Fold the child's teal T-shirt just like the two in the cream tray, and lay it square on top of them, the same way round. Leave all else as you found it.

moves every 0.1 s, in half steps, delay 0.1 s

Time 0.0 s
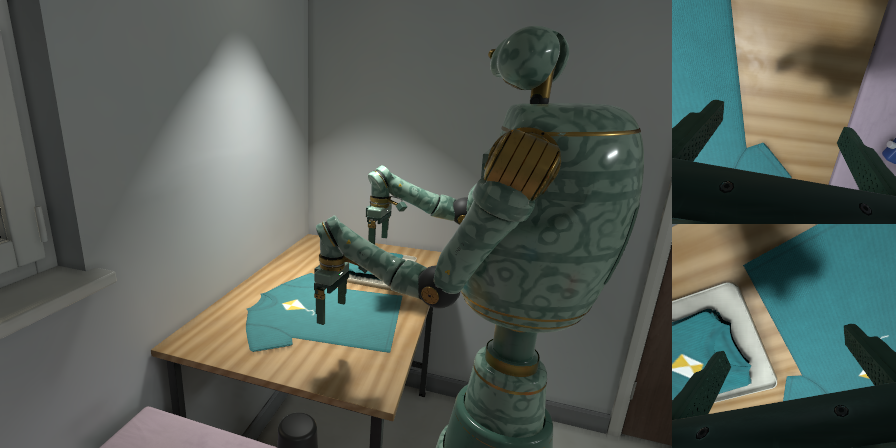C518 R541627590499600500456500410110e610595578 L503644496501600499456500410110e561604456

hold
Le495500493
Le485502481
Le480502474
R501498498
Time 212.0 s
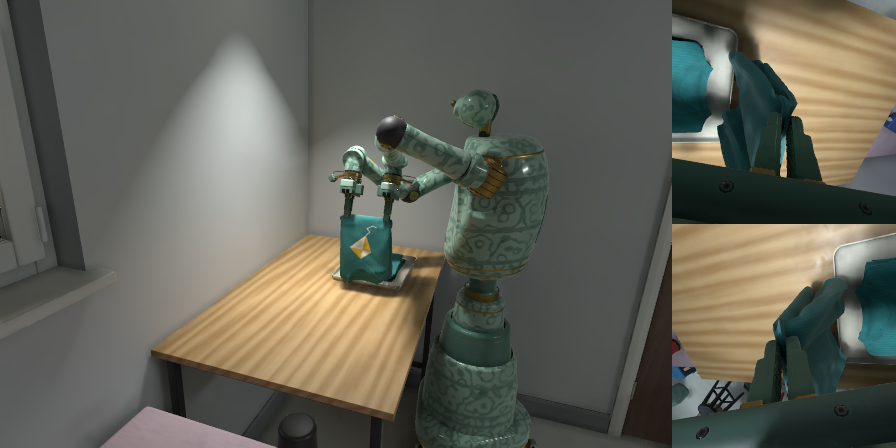C518 R515612615488594468533535588007e578598660 L550613603488594468467466412007e544532556

R504514522501500498500 L507516522
R508514524 L508514524
R510512525 L510512525
R510512525 L511510526
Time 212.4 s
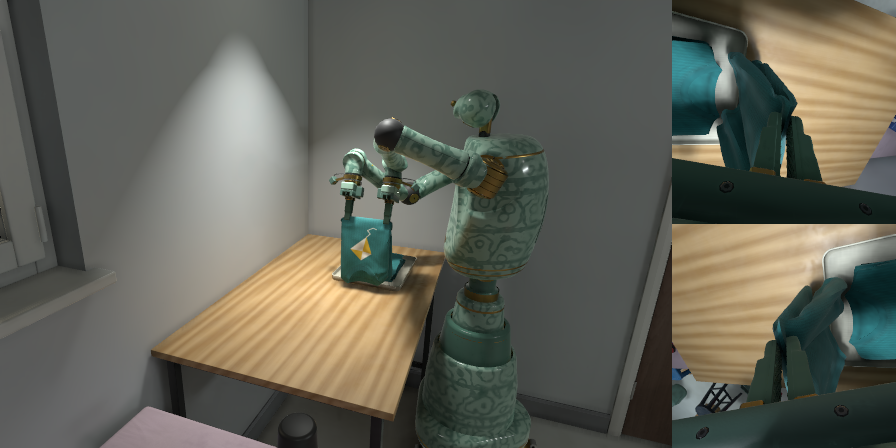C518 R516616620488594468533534588007e579601663 L551616608488594468467466412007e544534561

R511512526 L511510526
R511510526 L511510526
R511508526 L511510526
R511510526 L511510526
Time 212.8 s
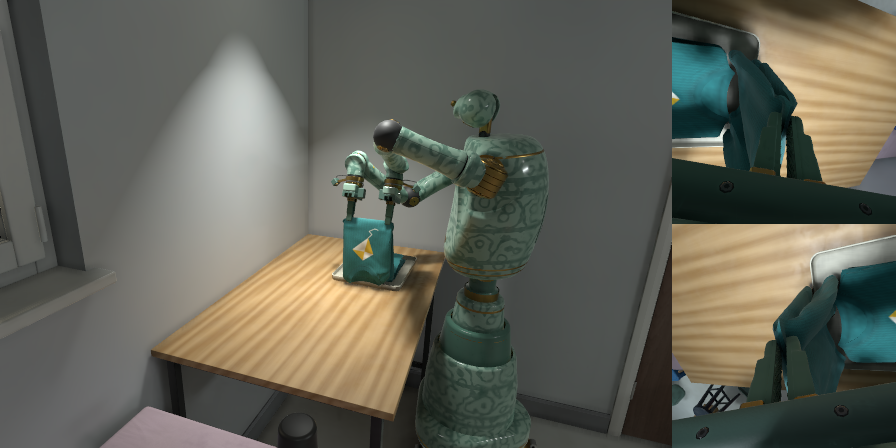C518 R518618625488594468533534588007e581604668 L553619613488594468467465412007e544535567

R510510528 L511510526
R510508528 L511510526
R511508526 L510510528
R511510526 L511508526503500499500
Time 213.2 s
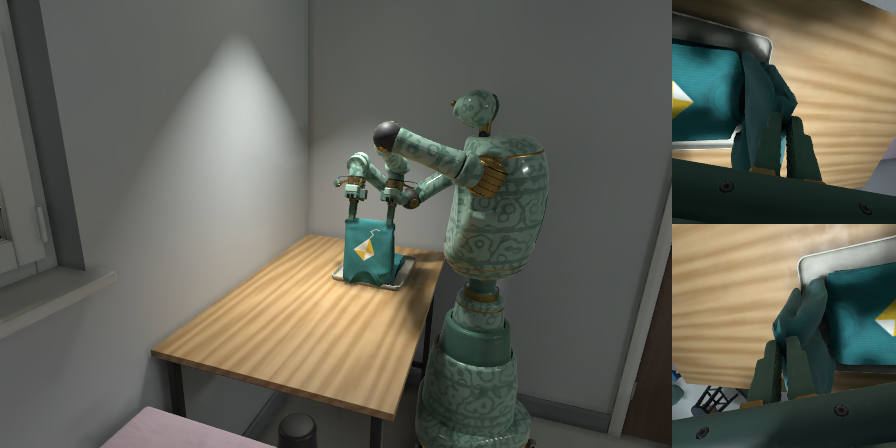C518 R520620631488594468533534588007e583608673 L555621619488594468467466412007e544536574

R511510526503500499500 L511508526505500498500e497518514
R510510528 L511510526505500498500
R511508526503500499500 L510510528505500498500
R510510528503500499500 L512510529506500496500
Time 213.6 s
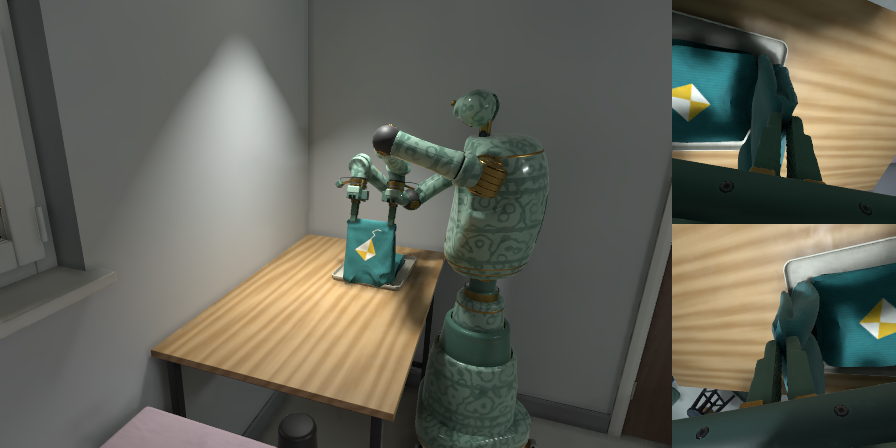C518 R522623636489594469533533588007e584610677 L557623624489595470467468411007e544539578

R511510526505500498500 L513510527508500497500
R511510526 L511510526507500499500
R511510526503500499500 L510512525505500498500
R511512526503498499500 L511512526505500498500
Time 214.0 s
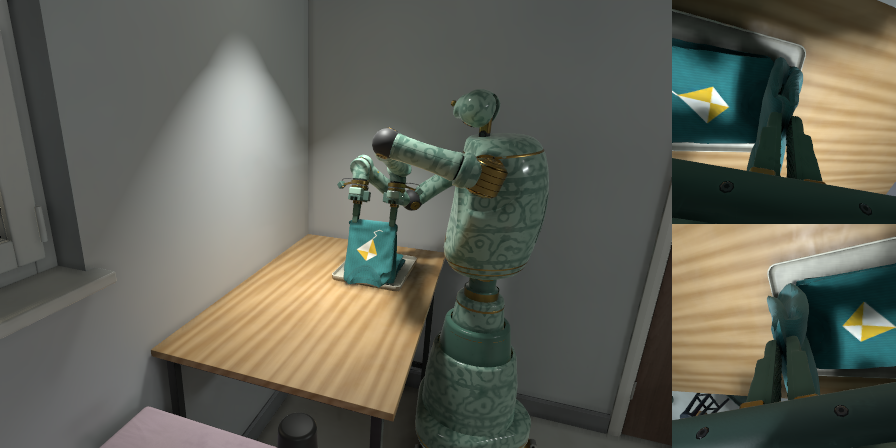C518 R524625642489595472534530589007e586612682 L559626630490596475467473410007e544542581

R510514525 L511514526505500498500
R510514523503500499500 L510514523505500498500
R510514523504500497500 L510514523506500496500
R509514522504500497500 L510512521505500498500
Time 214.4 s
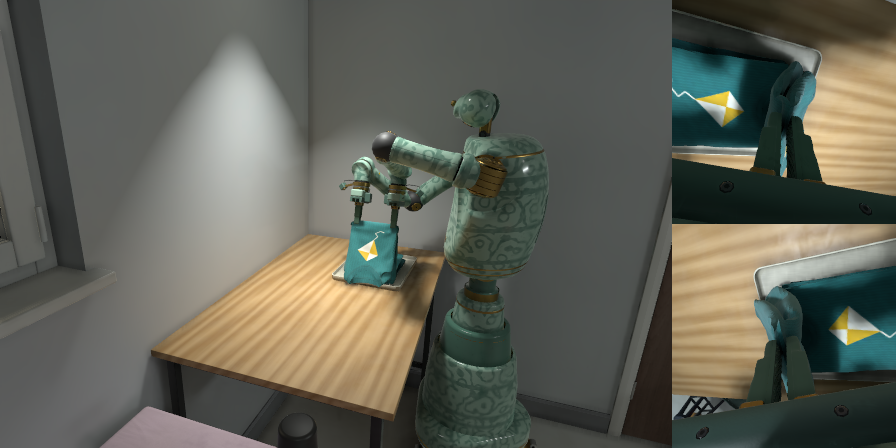C518 R526628647490596474533528590007e588614686 L561629635492597478466477409007e544545585

R507512517503500499500 L507512517505502498500
R505508512 L505510512
R504506509 L504506509503500499500
hold
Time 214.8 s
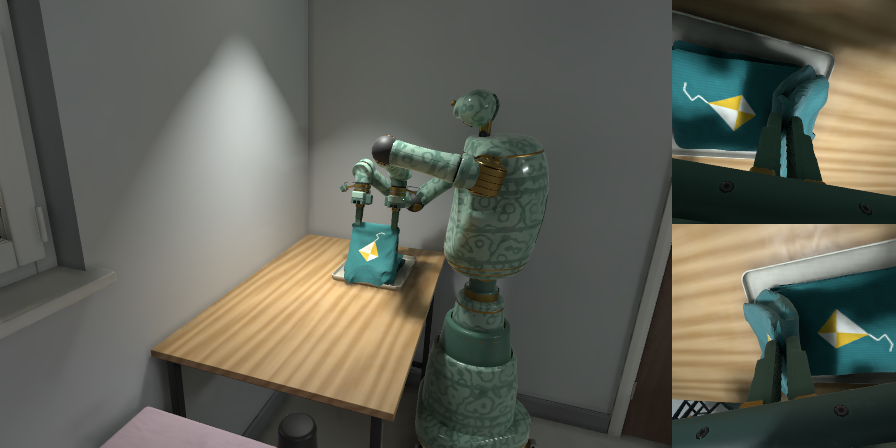C518 R527630651491596475533526590007e590615689 L562631639493598481465480408007e544548586

hold
hold
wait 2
R503500504 L503502504
R504502506503500499500 L504504506503500499500
